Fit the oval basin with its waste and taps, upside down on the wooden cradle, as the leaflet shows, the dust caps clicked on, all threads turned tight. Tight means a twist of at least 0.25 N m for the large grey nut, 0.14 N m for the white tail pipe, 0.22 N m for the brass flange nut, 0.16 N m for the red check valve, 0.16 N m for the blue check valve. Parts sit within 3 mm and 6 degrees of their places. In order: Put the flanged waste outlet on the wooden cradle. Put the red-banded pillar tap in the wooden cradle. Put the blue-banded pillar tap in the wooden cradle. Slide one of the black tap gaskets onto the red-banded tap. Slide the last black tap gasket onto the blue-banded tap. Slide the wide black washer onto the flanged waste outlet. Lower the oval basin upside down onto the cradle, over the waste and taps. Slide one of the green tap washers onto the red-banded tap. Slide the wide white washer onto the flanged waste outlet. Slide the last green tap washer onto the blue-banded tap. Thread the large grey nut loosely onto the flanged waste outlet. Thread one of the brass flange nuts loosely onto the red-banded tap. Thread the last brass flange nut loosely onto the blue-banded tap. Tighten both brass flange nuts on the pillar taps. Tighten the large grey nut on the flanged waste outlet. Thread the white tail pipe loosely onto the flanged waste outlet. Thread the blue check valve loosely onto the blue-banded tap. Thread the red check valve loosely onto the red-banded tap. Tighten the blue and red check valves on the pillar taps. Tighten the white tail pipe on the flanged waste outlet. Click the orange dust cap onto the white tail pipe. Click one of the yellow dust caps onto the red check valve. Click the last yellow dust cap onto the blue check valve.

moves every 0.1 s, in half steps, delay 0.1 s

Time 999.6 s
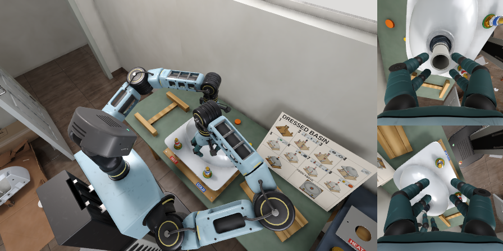C554 R508664344500600500402500480038t519473631i519527631m481527631r481473631e544628279 L516674388500600500447500415041t519528631i519472631m481473631r481527631e442628409

L498422498
L496440497
hold
hold
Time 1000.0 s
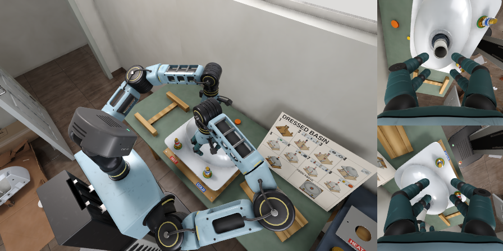C554 R508663343500600500402500480038t519473631i519527631m481527631r481473631e544628279 L516663388500600500447500415041t519528631i519472631m481472631r481529631e443625406

L498496500
hold
hold
B503501500
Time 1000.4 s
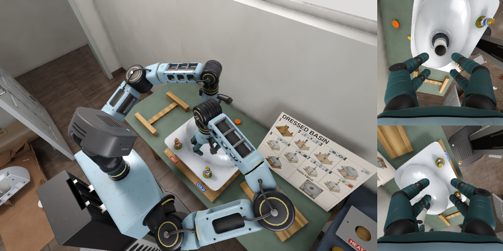C554 R508663344500600500402500480038t519473631i519527631m481527631r481473631e544628279 L516663388500600500447500415041t519528631i519472631m481472631r481529631e443624406

B510502500
B520505501
B530507501
B539509501
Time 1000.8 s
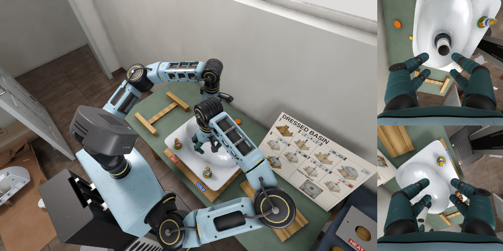C554 R511662348500600500402500480038t519473631i519527631m481527631r481473631e548628286 L518662392500600501447501415041t519528631i519472631m481472631r481529631e448625412

B546511501
B550512501
B550512501
B549512502
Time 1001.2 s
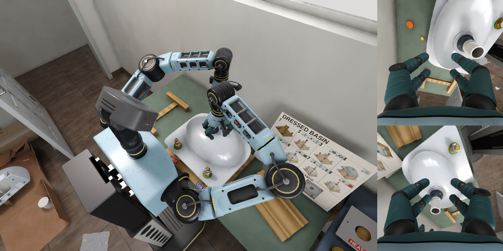C554 R524663366500600500402500480038t519473631i519527631m481527631r481473631e561628304 L531663410500600500448500415041t519528631i519472631m481472631r481529631e459624430

B545511502
B539509501
B531507500
B522505500
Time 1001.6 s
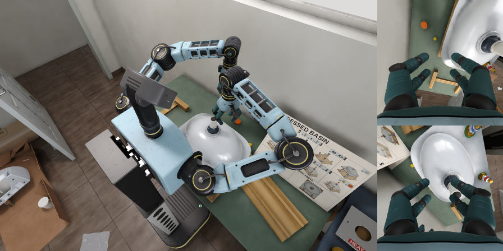C554 R534663382500600500402500480038t519473631i519527631m481527631r481473631e571628319 L541663427500600500448500415041t519528631i519472631m481472631r481529631e469624445

B511503500
hold
hold
hold
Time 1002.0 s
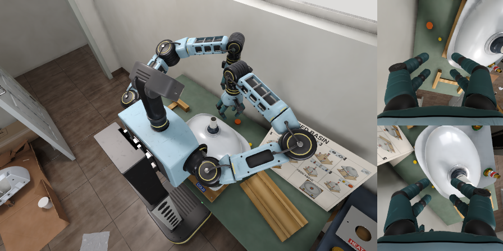C554 R536663385500600500402500480038t519473631i519527631m481527631r481473631e572628321 L543662430500600500448500415041t519528631i519472631m481472631r481529631e470624447

hold
hold
hold
hold
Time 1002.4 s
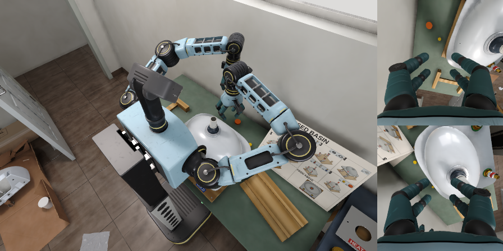C554 R537663385500600500402500480038t519473631i519527631m481527631r481473631e572628321 L544663430500600500448500415041t519528631i519472631m481472631r481529631e471624447

hold
R496498497
hold
hold
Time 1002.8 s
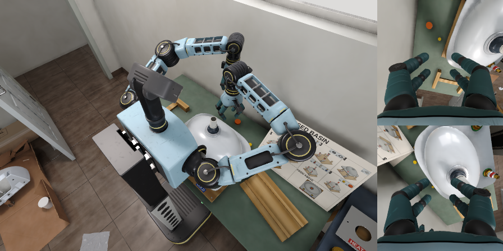C554 R536663385500600500402500480038t519473631i519527631m481527631r481473631e572628321 L543663430500600500448500415041t519528631i519472631m481472631r481529631e471624447

R504516513500494500500 L478506513500490500500
R512534530500488500500t500496500i500503500m500503500r500496500 L455514530500478500500t500497500i500503500m500503500r500496500
R522558552500480500500 L423526553500462500500t500493498i500509498m500509498r500491498
R530578569500474500500t500497500i500503500 L400534572500450500500t500497500i500503500m500503500r500497500
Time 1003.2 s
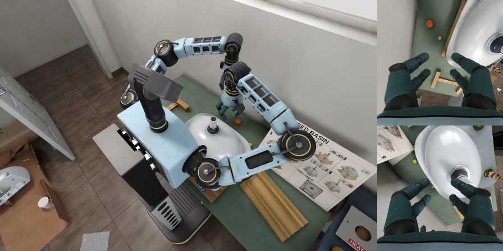C554 R538666388499600500403499476041t519471631i519528631m481528631r481472631e573630324 L539664432500600501454501411038t519527631i519473631m481473631r481527631e465625452

R536596582500468498500 L382540585500440500500t500492498i500512497m500512497r500489497
R539608589502464498500m500501500 L371544592498434500500t500502501i500498501m500498501r500502501
R542614593502462498500 L366548595498432502500e361532550
R544618594502460498500 L364548595500430502500e359532535
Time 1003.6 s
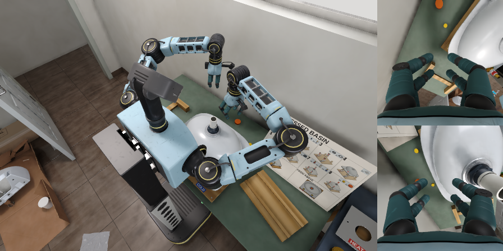C554 R544682402499600499409499459045t519469631i519530631m481530631r481470631e572638333 L521671447501600501486501401027t519522631i519479630m481479630r481521630e443630463

R545622590502462498500 L364548595500430502500e359536521
R542626585504464499500 L364548595500430502500e363542509
R540630581505466497500 L364548595500430502500e369548498
R539632579505468497500 L366548593500432502500e377548487
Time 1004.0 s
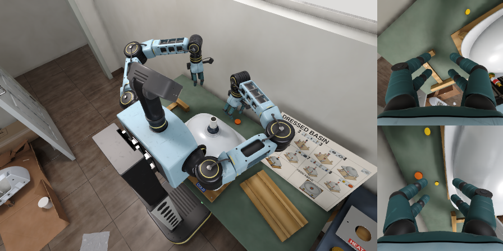C554 R552702417498600498420498440045t519469631i519530631m481530631r481470631e569648344 L498679463501600500526500403034t519525631i519475631m481475631r481525631e419636466

R539632577505468497500 L376544584500436502500e392542479
R537628572504470499500 L392538574500444502500
R534614566504472499500 L417528556502458502500
R530598555505476497500 L441518540502470502500
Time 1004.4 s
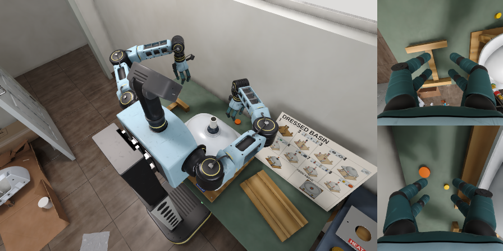C554 R558724430498600498432498427045t519469631i519530631m481530631r481470631e560659357 L479687477501600500558499419034t519525631i519475631m481475631r481525631e403643462

R522574542505482497500 L466510523502482502500
R514552526505488497500
R508530515
R505514507502496498500
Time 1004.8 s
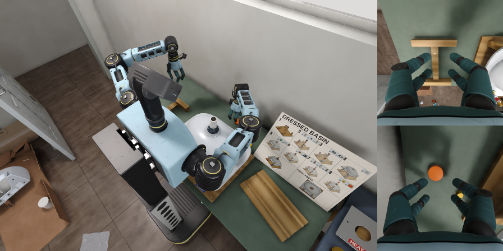C554 R561736437499600499440499420045t519469631i519530631m481530631r481470631e552665363 L473689482500600500566500425034t519525631i519475631m481475631r481525631e400645461

hold
hold
hold
hold
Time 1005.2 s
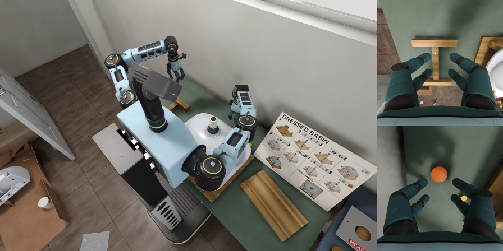C554 R562738438500600500441500419045t519469631i519530631m481530631r481470631e550665364 L473689482500600500566500425034t519525631i519475631m481475631r481525631e400645461

hold
hold
L501498496
R501498494 L501498494
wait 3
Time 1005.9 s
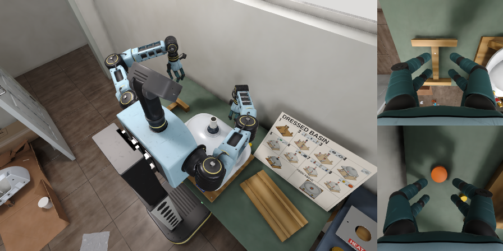C554 R562737438500600500441500419045t519469631i519530631m481530631r481470631e551665364 L473689481500600500566500425034t519525631i519475631m481475631r481525631e400645461

hold
R503524496
R505548497
R503556496
R501548496t500505500i500495500m500495500r500505500
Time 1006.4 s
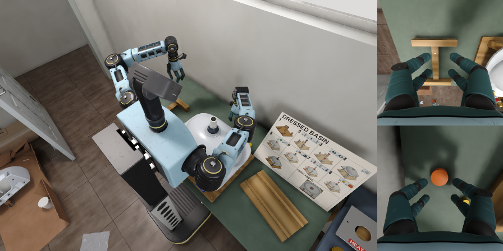C554 R563744438499600500441499419045t519469631i519530631m481530631r481470631e547668366 L473689481500600500566500425034t519525631i519475631m481475631r481525631e400645461

R499530496
Rt500505500i500495500m500495500r500505500
Rt500505500i500495500m500495500r500505500
Rt500502500i500495500m500495500r500505500
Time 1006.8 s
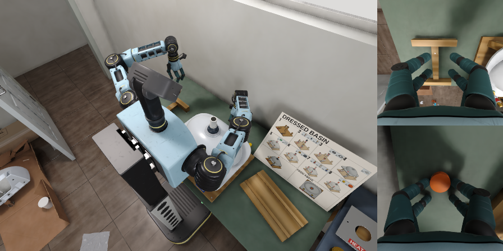C554 R563747438500600500441500419035t519475631i519526631m481525631r481475631e545670367 L473689481500600500566500425034t519525631i519475631m481475631r481525631e400645461

Rt500505498i500493498m500493498r500507498
Rt500516494i500476491m500477491r500522491
Rt500526489i500462481m500465481r500534482
Rt500527488i500460478m500468481r500532481
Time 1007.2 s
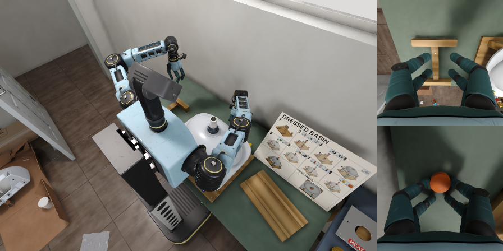C554 R563748438500600500441500419031t519477630i519524631m481505625r481494625e545670367 L473689482500600500566500425034t519525631i519475631m481475631r481525631e400645461

Rt500526489i500460479m500482489r500519489
Rt500523492i500464483m500485493r500515493
Rt500521493i500466485m500487494r500513494
Rt500520494i500468486m500489495r500511495
